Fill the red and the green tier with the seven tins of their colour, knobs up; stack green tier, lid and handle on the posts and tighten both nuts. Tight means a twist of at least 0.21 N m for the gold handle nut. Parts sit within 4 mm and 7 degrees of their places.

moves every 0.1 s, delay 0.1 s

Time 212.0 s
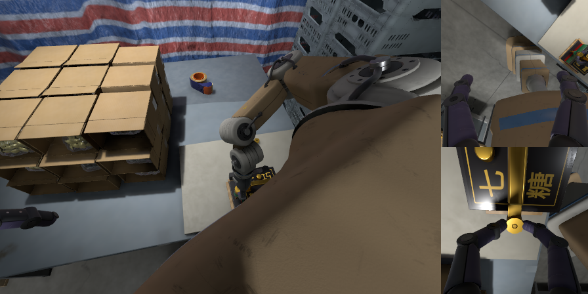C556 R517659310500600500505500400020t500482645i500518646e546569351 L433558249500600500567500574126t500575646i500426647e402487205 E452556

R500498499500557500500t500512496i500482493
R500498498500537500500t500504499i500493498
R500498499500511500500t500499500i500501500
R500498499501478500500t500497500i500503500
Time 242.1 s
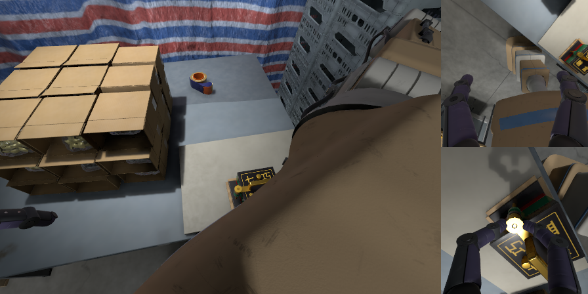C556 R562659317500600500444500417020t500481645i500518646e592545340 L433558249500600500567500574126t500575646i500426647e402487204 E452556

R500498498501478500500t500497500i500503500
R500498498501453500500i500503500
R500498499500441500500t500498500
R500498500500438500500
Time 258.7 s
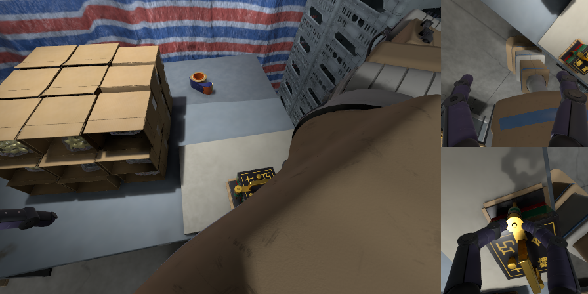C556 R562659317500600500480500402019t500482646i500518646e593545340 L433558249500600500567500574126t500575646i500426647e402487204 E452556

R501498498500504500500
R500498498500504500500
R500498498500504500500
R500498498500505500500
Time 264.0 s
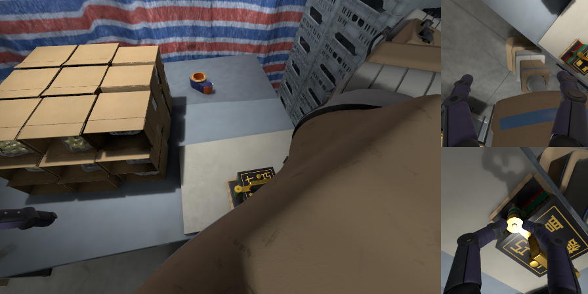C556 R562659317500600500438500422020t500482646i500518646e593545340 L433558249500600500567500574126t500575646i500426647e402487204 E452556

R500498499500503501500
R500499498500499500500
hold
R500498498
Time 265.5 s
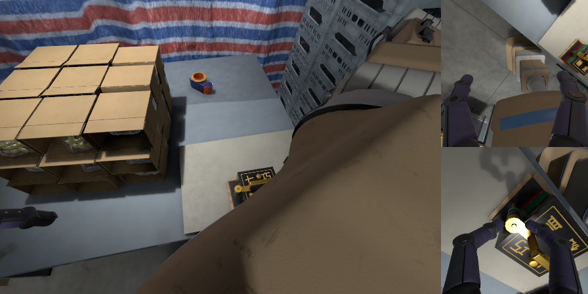C556 R562659317500600500438500422033t500475646i500525647e593545340 L433558249500600500567500574126t500575646i500426647e402487205 E452556

R500496499501483500500
R500494499500469500500t500494500i500506500
R500492499500458499500
R499491499500455500500
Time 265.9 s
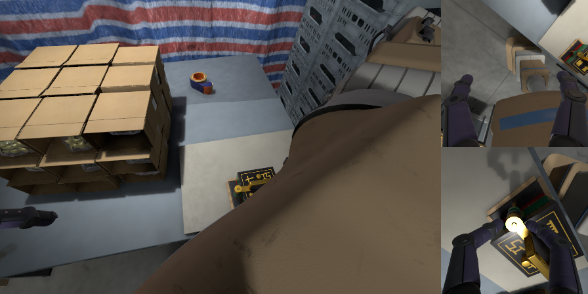C556 R562658317500600500458500409035t500474646i500526647e593544340 L433558249500600500567500574126t500575646i500426647e402487205 E452556

R497493498500461500500
R492494496500471500500t500499500
R479495494500485500500
R465495491
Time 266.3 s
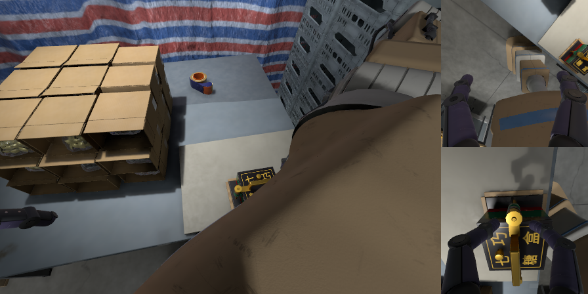C556 R560655317500600500512500401045t500469646i500531647e592543340 L433558249500600500567500574126t500575646i500426647e402487205 E452556

R451497489e481558500
R444498489e460571503
R447498492e445562508
R453499493e436541513
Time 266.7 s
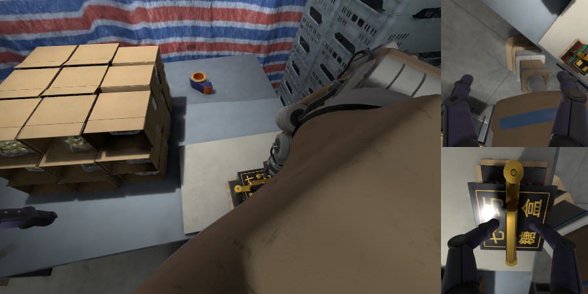C556 R541654313499600499516499401045t500469646i500531647e585563341 L433558249500600500567500574126t500575646i500426647e402487205 E452556

R456499492e427521519
R460499492e428505519
R464499493501500499500e436497514
R477498495e461497507
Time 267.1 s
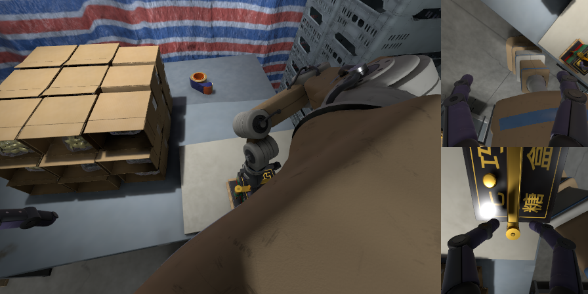C556 R523654310499600500516500401046t500469646i500531647e558574347 L433558249500600500567500574126t500575646i500426647e402487205 E452556

Re485498502
R500499498
hold
R500500499500498500500t500505500i500495500
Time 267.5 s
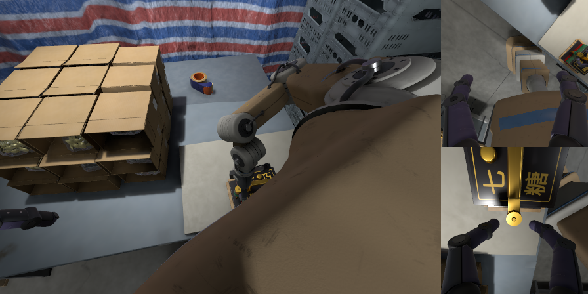C556 R517654309500600500516500401046t500469646i500531647e548573349 L434558249500600500567500574126t500575646i500426647e403487205 E452556

R500503499500481500500e495492505
R501507499500460500500t500505500i500495500e490484509
R500509499500450500500t500504499i500493498e492488506
R500509499500450500500t500503500i500496500e499496502
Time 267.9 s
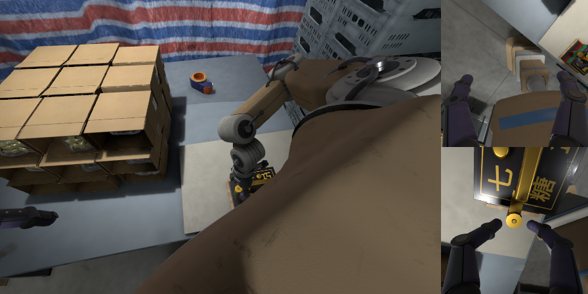C556 R517655309500600500534500406038t500473646i500527647e546570350 L433558249500600500567500574126t500575646i500426647e402487205 E452556

R501505499500467500500t500505500i500495500
R501501499i500497501
R501499498500497500500t500504500i500495500
Rt500504500i500495500
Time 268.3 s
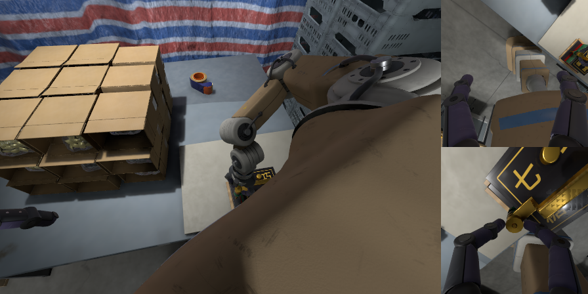C556 R517659310500600500580500440026t500478646i500521647e545569351 L434558249500600500567500574126t500575646i500426647e402487205 E452556

Rt500499500i500495500
R500498499t500503499i500495498
Rt500510496i500486494
Rt500517494i500478490
Rt500518493i500475489
Ri500475489
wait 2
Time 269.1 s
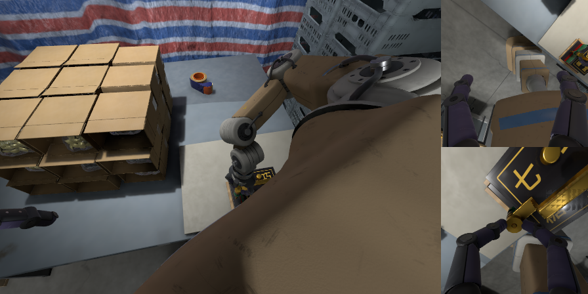C556 R517659310500600500580500440020t500481645i500518646e545569351 L433558249500600500567500574126t500575646i500426647e402487205 E452556

R500498499500519500500t500520492i500471486
R500498499500537500500t500523489i500467482
R500498499500545500500i500466481
R500498498500545501500t500523489
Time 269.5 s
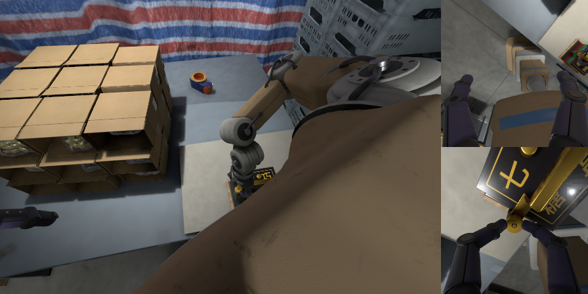C556 R517659310500600500556500417019t500482645i500518646e546570350 L433558249500600500567500574126t500575646i500426647e402487205 E452556

R500498498500546501500
R500498499500546500500
R500498499500545500500e497500500
R500498499500546500500
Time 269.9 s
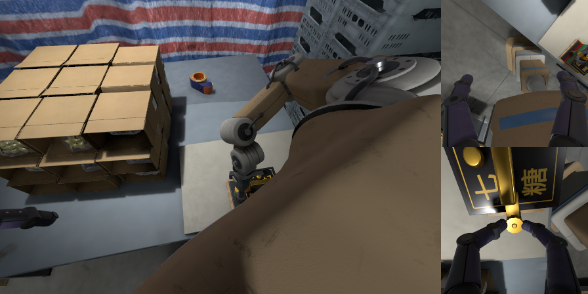C556 R517659309500600500493500400019t500482645i500518646e547571350 L433558249500600500567500574126t500575646i500426647e402487204 E452556

R500498499500545500500
R500498499500543500500t500518493i500473488
R500498499500528500500t500506498i500490497
R500498498500508500500t500499500i500501500e495494503
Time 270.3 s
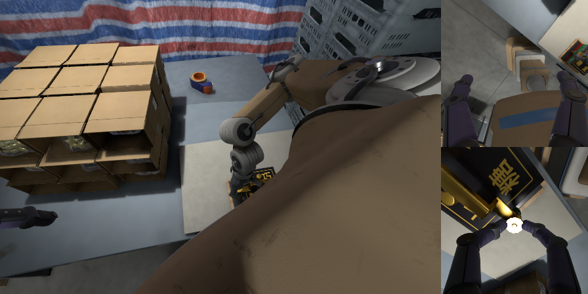C556 R517659310500600500436500423020t500481645i500518646e547571350 L433557249500600500567500574126t500575646i500426647e403487205 E452556

R500498498500479500500t500497500i500503500
R500498499500456500500t500496500i500504500e494493503
R501499499501445500500
R500499499501442500500
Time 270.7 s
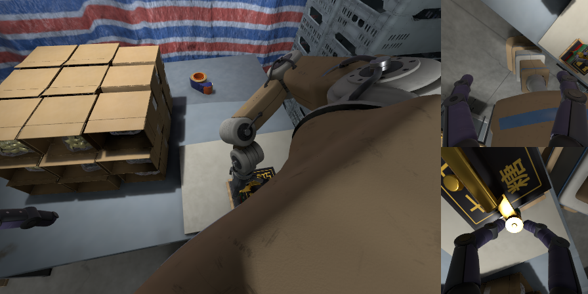C556 R517659310500600500469500405027t500477646i500522647e545569351 L433558249500600500567500574126t500575646i500426647e402487205 E452556

R500499498500442499500t500500499
R500498499500442499500t500499500i500501500
R500498499500442500500e497495502
R501499498500446500500t500503501i500495500
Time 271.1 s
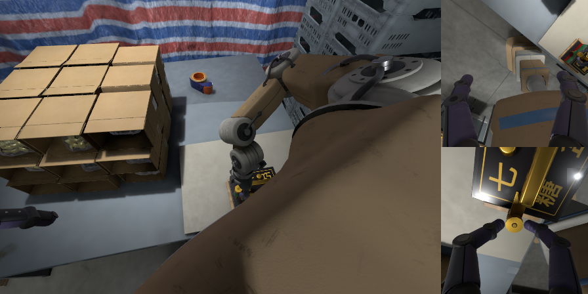C556 R517659310500600500551500414030t500476645i500523647e544568351 L433557249500600500567500574126t500575646i500426647e403487205 E452556

R501499498501466500500
Rt500504500i500495500
Rt500505500i500495500
Rt500505498i500492497
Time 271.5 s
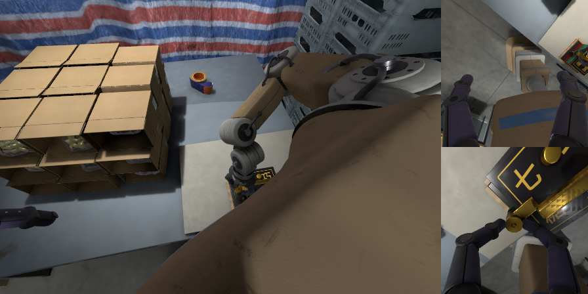C556 R517659309500600500581500442023t500479647i500519647e543568351 L433557249500600500567500574126t500575646i500426647e403487205 E452556

Rt500514494i500479491
R500499499500500500500t500522490i500467483
Rt500524489i500466481
R500498499t500524489i500465481
hold
R500498499500501500500
R500498499500505500500
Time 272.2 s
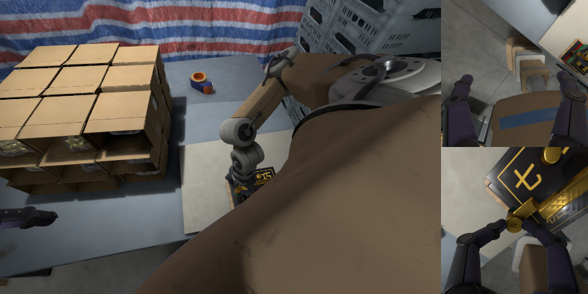C556 R517659309500600500581500442019t500481645i500517646e544568351 L433557249500600500567500574126t500575646i500426647e403487205 E452556

R500498499500509500500
R500498499500511500500
R500498499500511500500
R500498499500511500500
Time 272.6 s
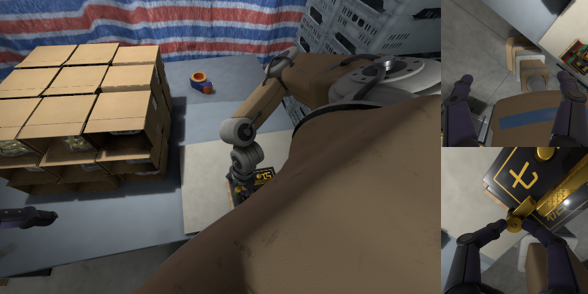C556 R517659309500600500574500433019t500481645i500517646e544568351 L433557249500600500567500574126t500575646i500426647e403487205 E452556

R500498499500512500500
R500498499500512500500
R500498499500511501500
R500498499501511501500
